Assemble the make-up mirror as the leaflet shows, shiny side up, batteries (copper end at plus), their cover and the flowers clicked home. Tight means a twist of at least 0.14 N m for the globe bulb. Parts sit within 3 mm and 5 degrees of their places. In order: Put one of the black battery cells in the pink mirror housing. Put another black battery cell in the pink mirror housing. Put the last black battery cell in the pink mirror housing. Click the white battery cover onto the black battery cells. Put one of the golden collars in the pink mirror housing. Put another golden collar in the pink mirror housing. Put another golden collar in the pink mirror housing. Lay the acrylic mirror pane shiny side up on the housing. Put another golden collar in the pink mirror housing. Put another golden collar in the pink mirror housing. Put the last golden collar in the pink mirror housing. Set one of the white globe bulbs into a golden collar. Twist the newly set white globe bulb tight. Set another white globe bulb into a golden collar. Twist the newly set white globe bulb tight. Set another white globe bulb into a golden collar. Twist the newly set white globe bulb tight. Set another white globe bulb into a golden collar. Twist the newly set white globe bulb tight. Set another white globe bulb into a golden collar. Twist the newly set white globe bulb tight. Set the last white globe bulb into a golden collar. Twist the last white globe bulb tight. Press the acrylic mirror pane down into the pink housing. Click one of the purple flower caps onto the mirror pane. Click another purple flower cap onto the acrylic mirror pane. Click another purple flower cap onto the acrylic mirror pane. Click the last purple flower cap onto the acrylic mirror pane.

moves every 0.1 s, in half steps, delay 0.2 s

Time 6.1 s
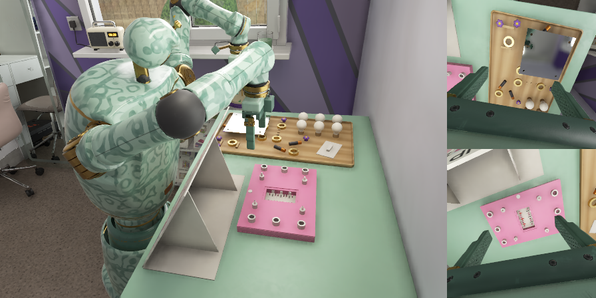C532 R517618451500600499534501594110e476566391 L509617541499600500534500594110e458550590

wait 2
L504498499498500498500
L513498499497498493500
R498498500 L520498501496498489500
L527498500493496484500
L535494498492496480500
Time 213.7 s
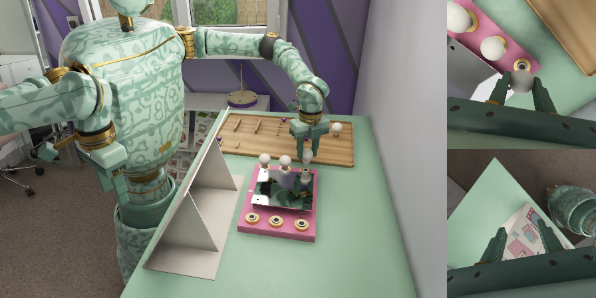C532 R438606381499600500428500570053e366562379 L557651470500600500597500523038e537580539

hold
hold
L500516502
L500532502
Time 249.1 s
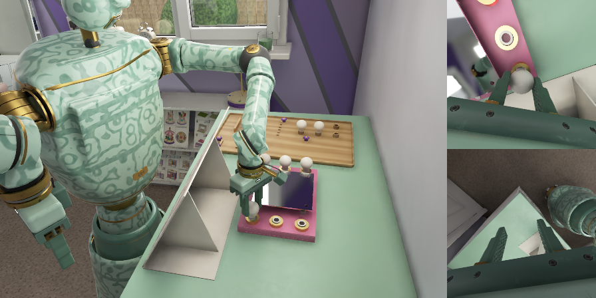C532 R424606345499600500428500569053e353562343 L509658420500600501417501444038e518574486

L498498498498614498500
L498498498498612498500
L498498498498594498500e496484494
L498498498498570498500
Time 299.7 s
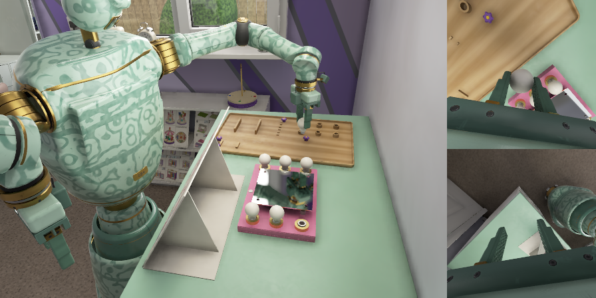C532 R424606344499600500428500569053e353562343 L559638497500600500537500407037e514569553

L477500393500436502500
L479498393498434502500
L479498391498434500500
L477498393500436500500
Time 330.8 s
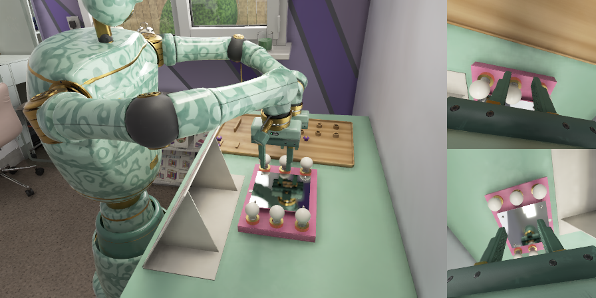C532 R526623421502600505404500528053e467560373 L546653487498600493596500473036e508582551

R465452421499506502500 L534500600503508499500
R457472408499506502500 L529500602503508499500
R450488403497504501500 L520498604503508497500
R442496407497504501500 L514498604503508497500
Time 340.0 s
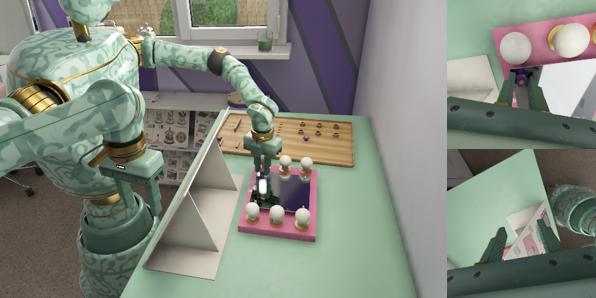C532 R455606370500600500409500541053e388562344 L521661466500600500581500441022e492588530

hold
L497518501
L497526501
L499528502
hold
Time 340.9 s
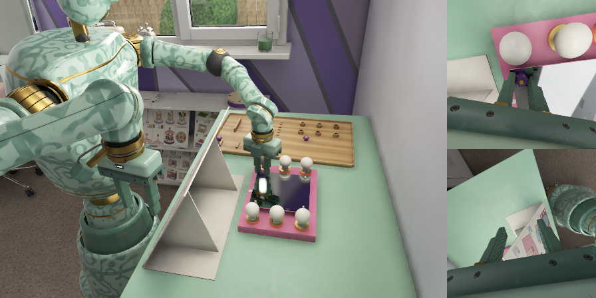C532 R454606370500600500409500541053e388562344 L521662466500600500581500441022e492588530

L500500500500500500510
L500500500500500500508
hold
hold
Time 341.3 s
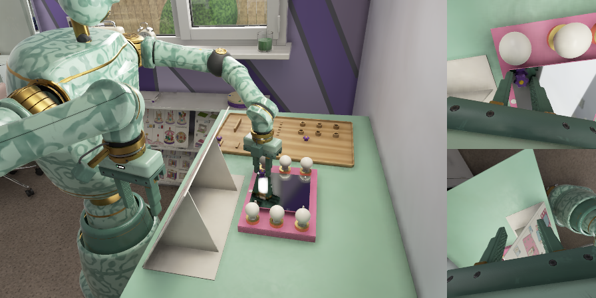C532 R455606370500600500409500541053e388562344 L521662466500600500581500441032e492588530

L498494499
L497474501
L500452506500502500500
L504438525500508500500
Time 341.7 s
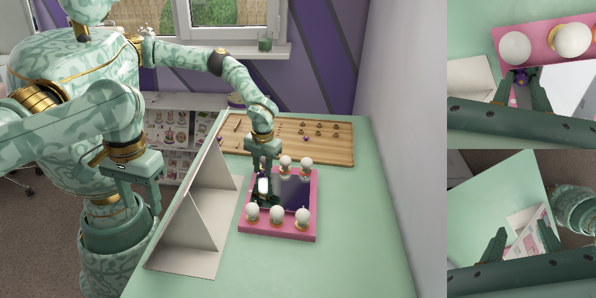C532 R455606370500600500409500541053e388562344 L521661465500600500581500441030e492588530

L507438549500514500506
L511450578498526499500
L515468600500538500500
L516484613500544500500
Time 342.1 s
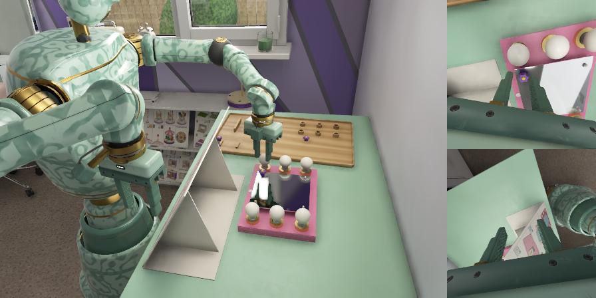C532 R455606370500600500409500541053e388562344 L522650470500600500578500437030e493581536

L514494613501546498500
L505500616501548498500
L493500614503548499500
L473500609502546501500
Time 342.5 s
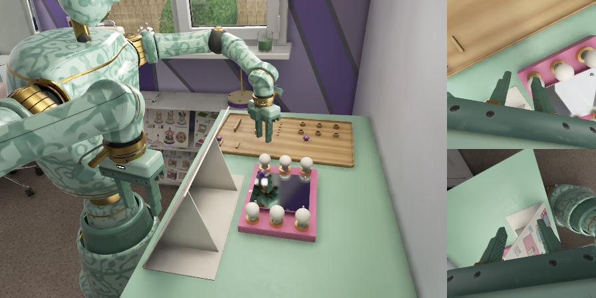C532 R455606370500600500409500541053e388562344 L525646496500600500552499414036e492576556

L454500603502546501500
L434500589500546500500
L419500578500546500500
L407500568503546499500
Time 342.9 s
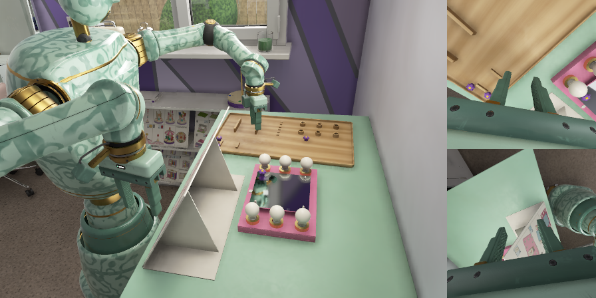C532 R455606370500600500409500541053e388562344 L519646518500600500520500402036e484573577

L400504559503546499500
L397512554502546501500
L403524549502544501500
L423544539502532501500e450512540
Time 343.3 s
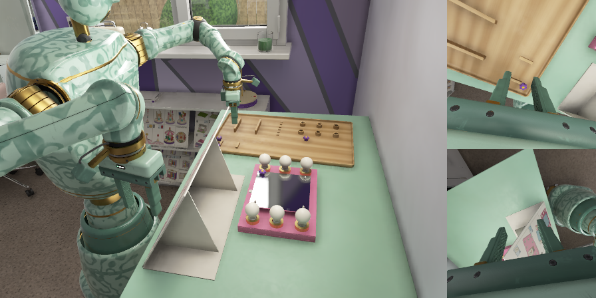C532 R455606370500600500409500541053e388562344 L502646530501600500490500400036e470573594

L444560529501520503500e469516523
L471560516501510503500e491516508
L490552505e508514494
L498530499500500500500
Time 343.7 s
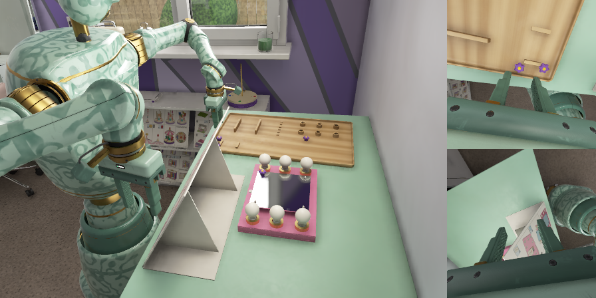C532 R455606370500600500409500541053e388562344 L484656539500600500466500406036e459576603

L500510500
hold
hold
L502514501
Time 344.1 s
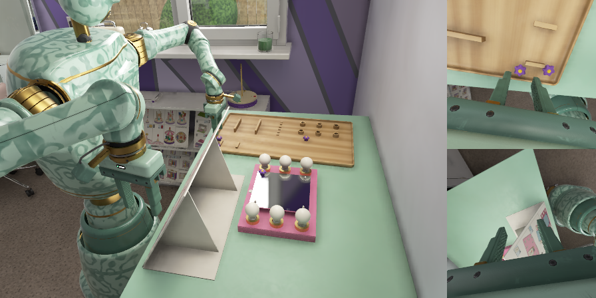C532 R455606370500600500409500540053e388562344 L484662540500600500465500406036e460578602

L504528501
L503534503
L501534503
L500528500
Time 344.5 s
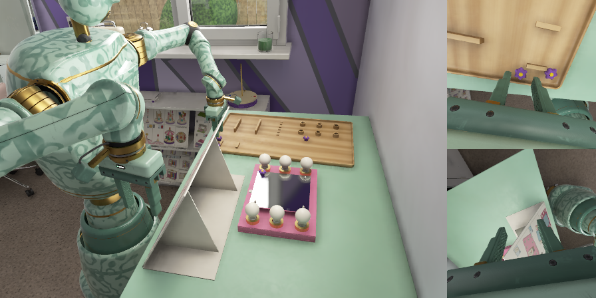C532 R455606370500600500409500541053e388562344 L484665540500600500465500406036e461579602

L500520500
hold
L500502500
hold
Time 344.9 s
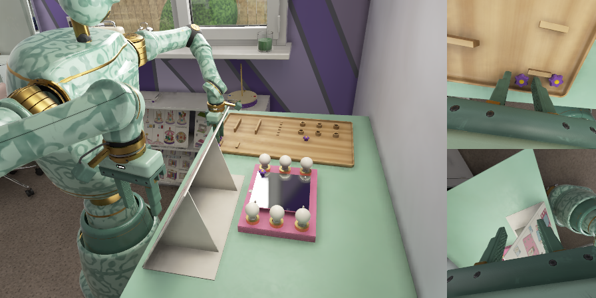C532 R455606370500600500409500541053e388562344 L484671540500600500465500406036e463581600

L498500499500502500464
hold
hold
hold
hold
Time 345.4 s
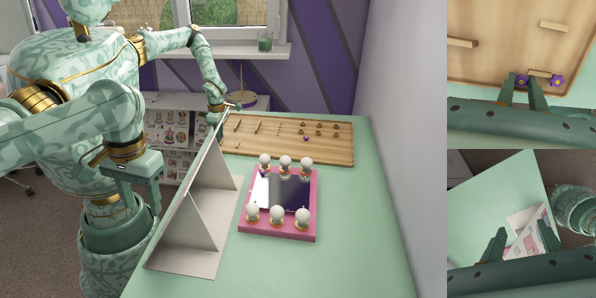C532 R455606370500600500409500541053e388562344 L484671540500600500464500407023e463581600

hold
L500478500
L500454500
L503428497500506500500
L509414492500512500500
L525416483500520500500
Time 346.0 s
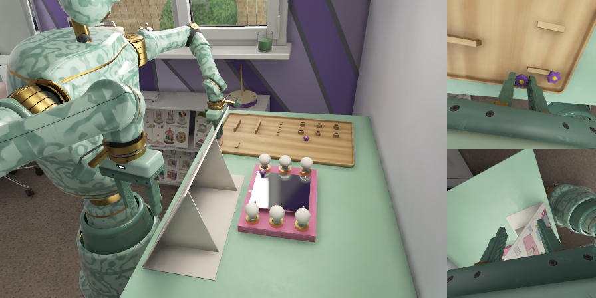C532 R455606370500600500409500541053e388562344 L484668540500600500464500407022e461579601

L541428472500528500500e529466478
L563446458500534500500
L578464451500534500500
L586480445500536500500
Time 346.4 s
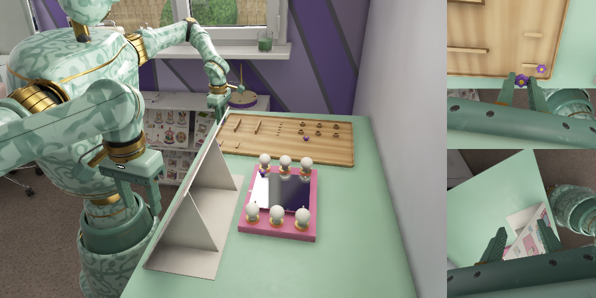C532 R455606370500600500409500541053e388562344 L488652537500600500454500411022e462573601

L587490443501536498500
L588496441499536497500
L590498442499536497500
L590500442499536497500
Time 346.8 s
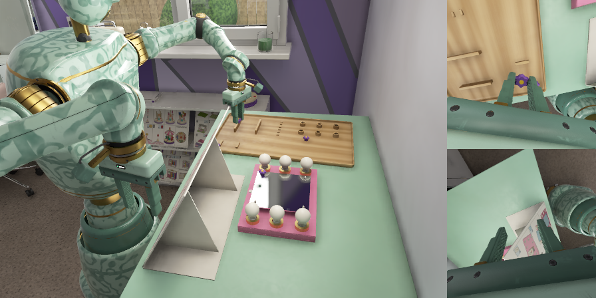C532 R455606370500600500409500541053e388562344 L507645526499600501431500428022e476569588

L589500444499536497500
L589500444499536497500
L589500444499536497500
L588500446499528497500
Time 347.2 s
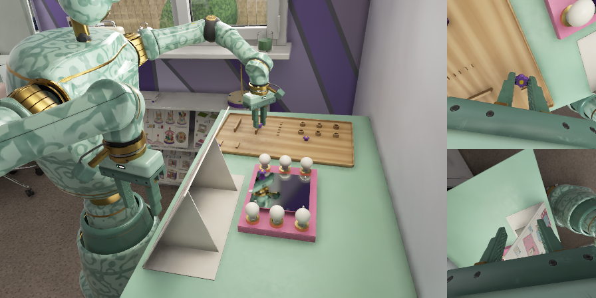C532 R455606370500600500409500541053e388562344 L526645513499600500414499449022e486569571

L583500448499520496500
L567502459
L545502473501504498500
L523500489
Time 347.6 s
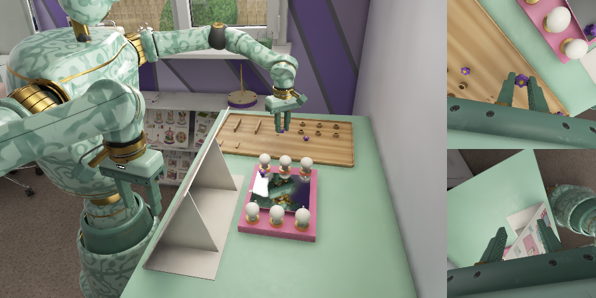C532 R455606370500600500409500541053e388562344 L544645501499600500405499468022e493572550

hold
hold
L501500503
hold
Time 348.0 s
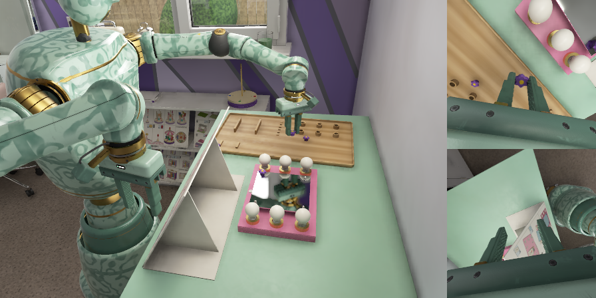C532 R455606370500600500409500540053e388562344 L550645497500600500405500469022e494574541

hold
B500500499
B503496489
B508489472
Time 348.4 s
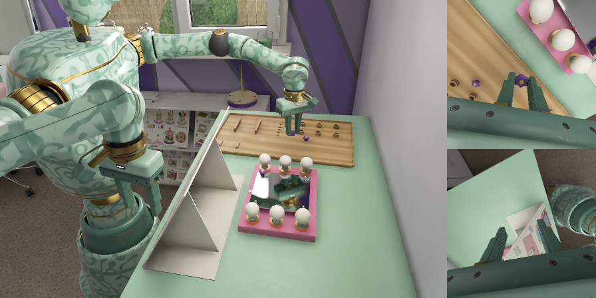C532 R455606370500600500409500541053e388562344 L550645498500600500405500469022e494574540

B512483455
L498500493 B514480448
B513481451
B509486465
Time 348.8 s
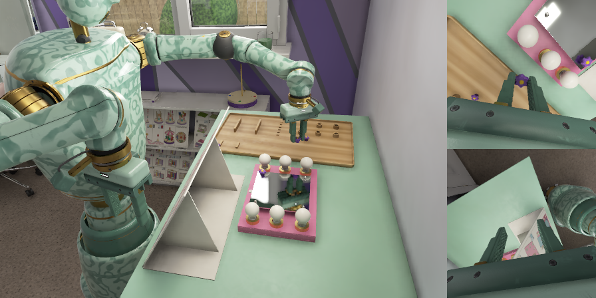C532 R448606361500600500412500547053e379562339 L553645481500600499403500476022e499574528

B504494484
hold
hold
hold
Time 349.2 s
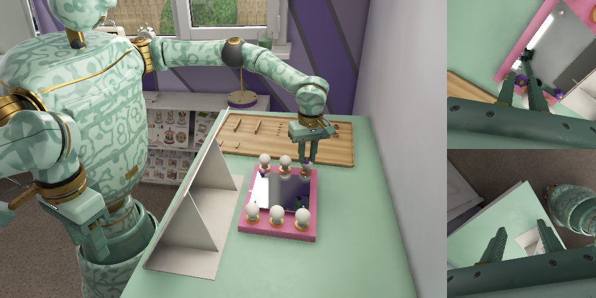C532 R437607347500600501417500556053e366562333 L553645456500600501401500486022e505574508

hold
hold
hold
hold
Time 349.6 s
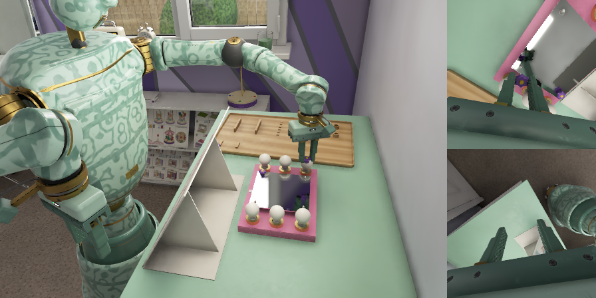C532 R437606348500600500417500556053e367562333 L554645457500600500401500486022e505574509

hold
hold
L498516502
L498534502
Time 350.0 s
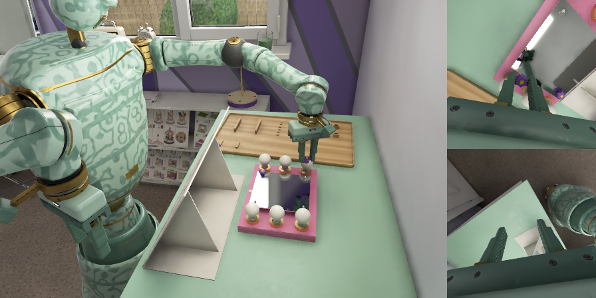C532 R437606348500600500417500556053e367562333 L554645457500600500401500486022e505574509

L500542500
L500538500
L500522500
hold
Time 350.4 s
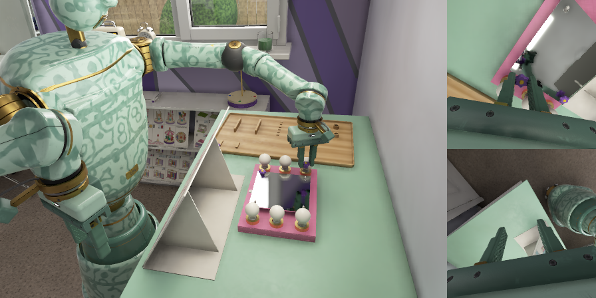C532 R437606348500600500417500556053e367562333 L554651457500600500401500486022e505577508

hold
hold
L501514504
L501528506500502500500
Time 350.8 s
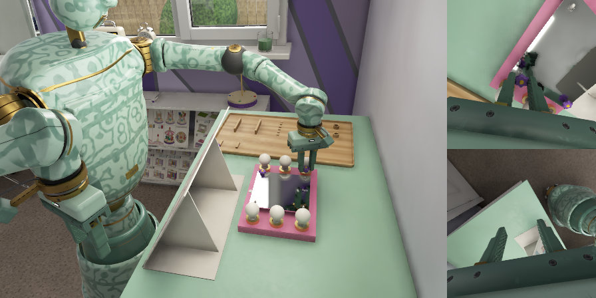C532 R437606348500600500417500556053e367562333 L554654457500600500401500486022e505579507

L501532504
L502526502
L500522500
L498518500
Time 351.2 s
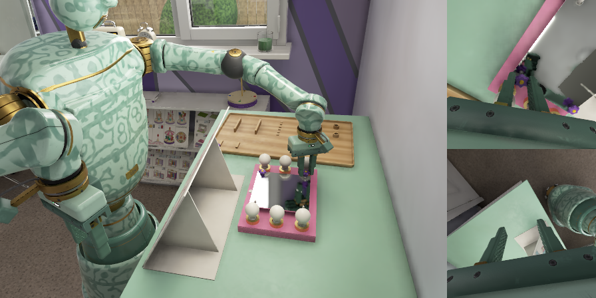C532 R437606348500600500417500556053e367562333 L554659457500600500401500487022e505582507

L498520500
hold
hold
hold
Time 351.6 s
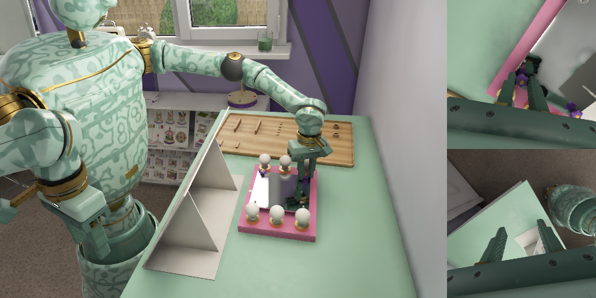C532 R437606348500600500417500556053e366562333 L554662457499600500401499487022e504584506

L500502502
L498500500
hold
L498500500500500500510
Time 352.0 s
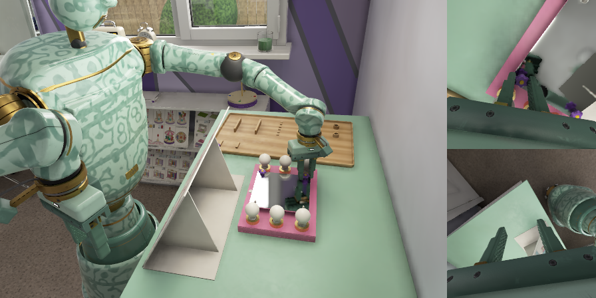C532 R437606348500600500417500556053e367562333 L554662457500600500401500487022e504584505

L498500500500500500508
hold
hold
L500494502
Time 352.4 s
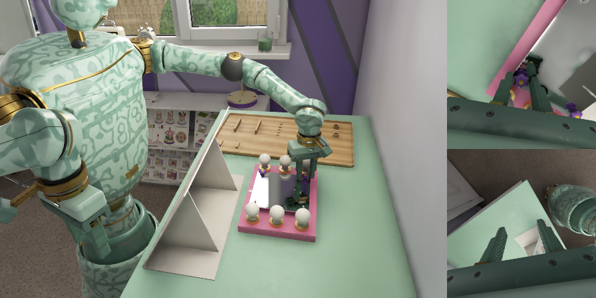C532 R437606348500600500417500556053e367562333 L554662457500600500401500487030e504584506

L500480502
L500464500
L498446500
L498436502500500500506
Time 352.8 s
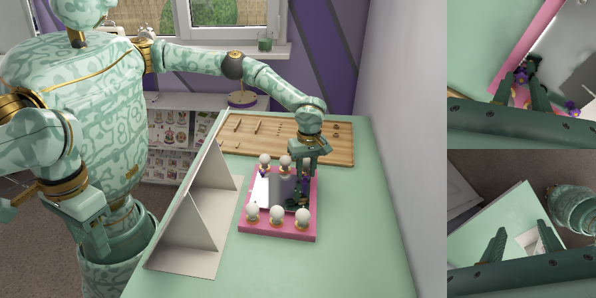C532 R437606348500600500417500556053e367562333 L554659457500600500401500487030e504583506

L500442502
L498458500
L498478500
hold
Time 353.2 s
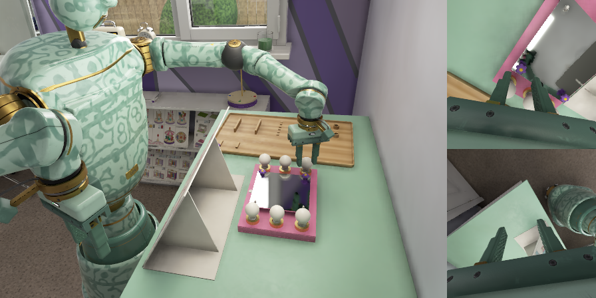C532 R437606348500600500417500556053e367562333 L554648457500600500401500487036e505576509

hold
B500500501
B500500511
B500500528
B501500545
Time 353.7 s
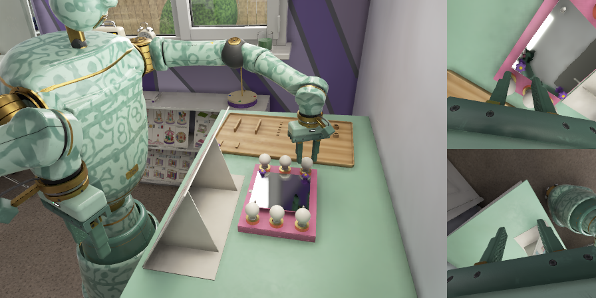C532 R438606348500600500417500556053e367562333 L554646458500600500401500487036e505574509

B501500552
B501499548
B500499534
hold
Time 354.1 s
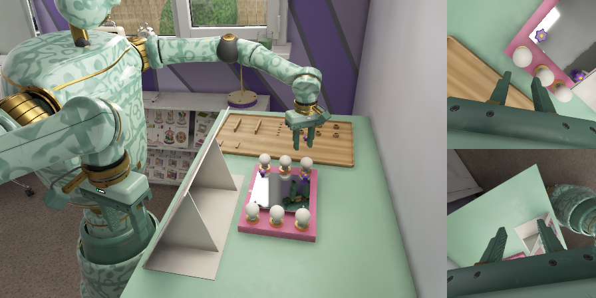C532 R454606356500600500410500545053e383562332 L555646480500600500403500474036e501574523

hold
hold
hold
hold
